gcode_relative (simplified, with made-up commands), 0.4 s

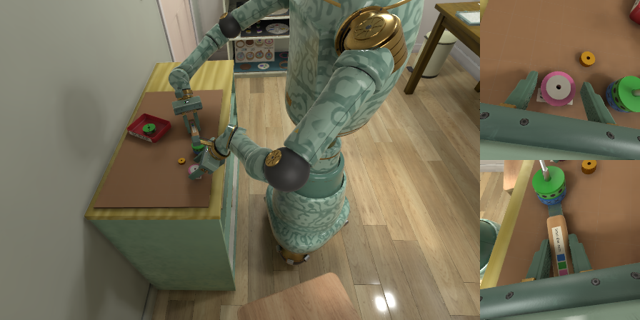R 501 -86 28, -12 69 -71, 99 16 0, 27. L 503 122 32, 68 -18 -71, -26 -97 0, 66. Base. Camera 397 739 728, -6 -67 -74, -99 15 -6

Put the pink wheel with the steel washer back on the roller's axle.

T1 G91 G1 X0.0 Y0.0 Z0.0 A0.0 B0.0 C0.0 S0.0
T2 G91 G1 X-0.2 Y0.0 Z-3.6
